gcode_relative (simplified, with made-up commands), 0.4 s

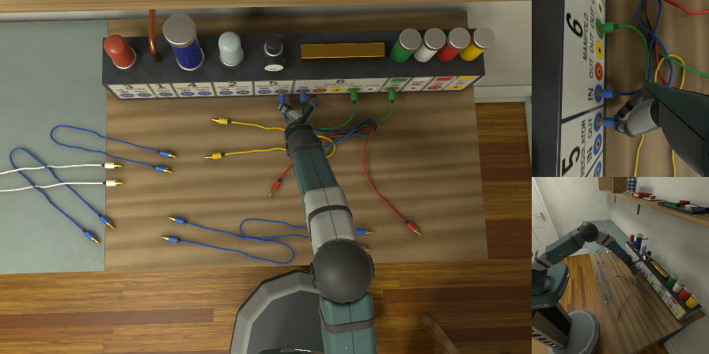R 715 248 50, 60 65 -47, -2 -58 -82, 0, tips 9 42 123, 15 59 127, 7 44 65. Base. Camera 366 235 1276, 13 2 -99, 19 -98 1

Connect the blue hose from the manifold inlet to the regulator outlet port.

G91 G1 X-0.1 Y1.2 Z3.2
M100 (middle) 0.0 -0.1 3.5
M100 (base) 0.3 0.0 0.0
